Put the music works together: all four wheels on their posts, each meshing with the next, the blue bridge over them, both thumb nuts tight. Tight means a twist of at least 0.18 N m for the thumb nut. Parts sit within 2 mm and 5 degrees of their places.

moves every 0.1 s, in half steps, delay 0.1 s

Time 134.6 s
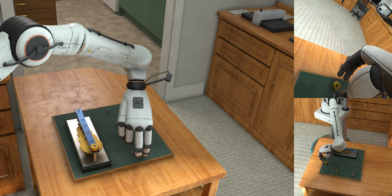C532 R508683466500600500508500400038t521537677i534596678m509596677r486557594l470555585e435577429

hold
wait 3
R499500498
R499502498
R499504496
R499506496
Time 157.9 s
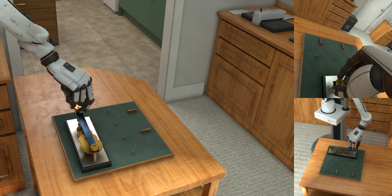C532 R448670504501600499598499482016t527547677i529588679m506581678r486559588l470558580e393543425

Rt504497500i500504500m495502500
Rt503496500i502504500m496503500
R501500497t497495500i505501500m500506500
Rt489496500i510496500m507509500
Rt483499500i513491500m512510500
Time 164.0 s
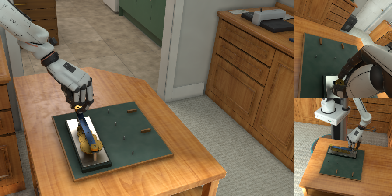C532 R448671504501600499598499482017t530547677i528590679m503580678r486559588l470558580e393544425

Rt491496500i509497500m505509500
Rt484498500i513491500m511510500
Rt483500500i511489500m513508500
Rt490503499i505491499m510503499
Rt497507499i499493499m505497499
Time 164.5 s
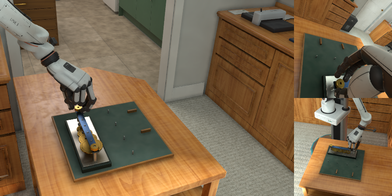C532 R448671504501600499598499482024t516543677i542585679m511592678r486559588l470558580e394544425

Rt502511498i495494498m501493499
Rt503511498i495494499m499493499
Rt505508499i496498500m499494499
Rt506507499m498494499
Rt508507499i496500499m496494499
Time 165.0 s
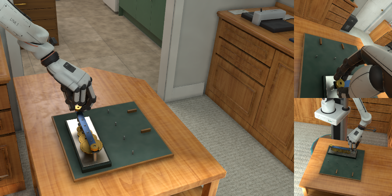C532 R448671505501600499598499482014t514548677i539578678m516589678r486559588l470558580e394544425

Rt509508498i495501498m494493498
Rt510509497i494501498m494492498
Rt510509497i493500498m494491498
Rt509510498i494499499m495491499
Rt507511498i494498499m496491499
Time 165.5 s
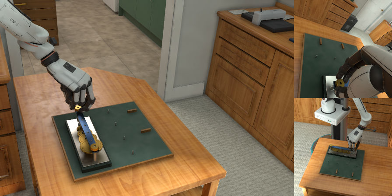C532 R448671504501600499598499482017t522547677i533585678m509585678r486559588l470558580e394544425

Rt505511498
Rt504500500i499503500m497499500
Rt504497500i501505500m495502500
Rt501496500i503504500m497504500
Rt494495500i507500500m502507500
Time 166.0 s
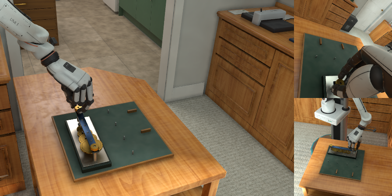C532 R448671504501600499598499482018t531546678i528590678m502581678r486559588l470558580e394544425

Rt486497500i512494500m509510500
Rt482499500i512490500m513509500
Rt487502500i508490500m512505500
Rt494506499i501492499m507499499
Rt501510498i496493499m502494499
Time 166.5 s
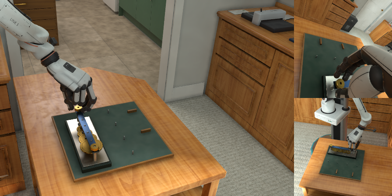C532 R448671504501600499598499482024t514543678i543583679m513593678r486559588l470558580e394544425

Rt503512498i494494499m500492499
Rt505509499i496497500m499493499
Rt506508498i497498499m498494498
Rt507508498i497499499m497494498
Rt508508498i496500498m495493498
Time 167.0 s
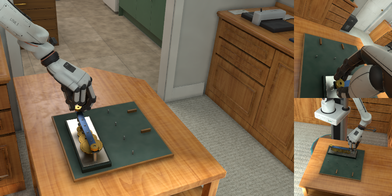C532 R448670504501600499598499482015t514548677i539579679m516589678r486559588l470558580e394544425

Rt509508498i494501498m494492498
Rt510509497i493500498m494491498
Rt510510497i493499499m494490498
Rt508511498i494498499m496490499
Rt506512498i496497499m497492499
